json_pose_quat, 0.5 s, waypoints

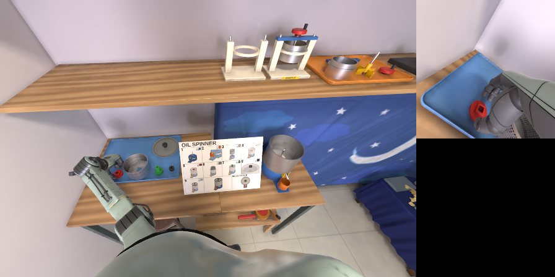R 775 184 844, 0 0 -100, 91 -42 0, 52, tips 19 20 149, 31 91 150, 8 91 150, -14 49 79. Base. Head -30 47. Camera 99 -40 1628, 59 -34 -73, -50 -86 0
{"arm": {"position": [0.775, 0.184, 0.844], "rotation": [0.002, -0.842, -0.539, 0.000], "gripper": 0.052, "thumb": [0.019, 0.020, 0.149], "index": [0.031, 0.091, 0.150], "middle": [0.008, 0.091, 0.150], "ring": [-0.014, 0.049, 0.079]}, "base": [0.000, 0.000, 0.000], "head": [-0.527, 0.823]}

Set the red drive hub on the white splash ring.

{"arm": {"position": [0.775, 0.183, 0.833], "rotation": [0.001, -0.842, -0.540, 0.000], "gripper": 0.036, "thumb": [0.019, 0.028, 0.148], "index": [0.031, 0.084, 0.150], "middle": [0.008, 0.084, 0.150], "ring": [-0.014, 0.049, 0.078]}}
